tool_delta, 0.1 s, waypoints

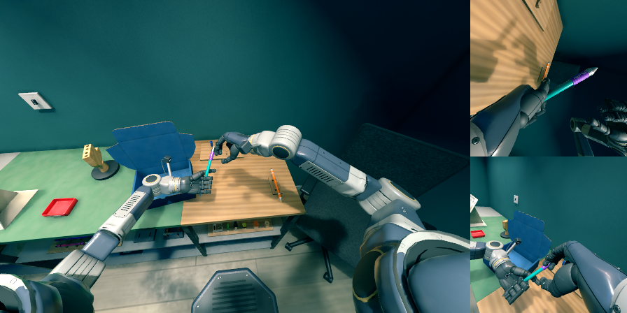R -47 411 369, -51 86 -3, -50 -27 82, 21, tips 15 29 124, 24 65 126, 7 65 125, -10 40 66, -22 39 59. L -80 509 334, 86 -44 -27, -51 -71 -49, 0, tips 54 -100 78, 23 -47 59, 5 -44 54, -12 -42 54, -29 -44 58. Base. Head -5 48. Camera 1484, 0 74 67, 100 0 0

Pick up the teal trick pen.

R501509494497512523501t500500500i500500500m500500500r500500500l500500499 L497497483512485514500t499500500i500500499m500499499r500499500l500499500 B500500500 E500500
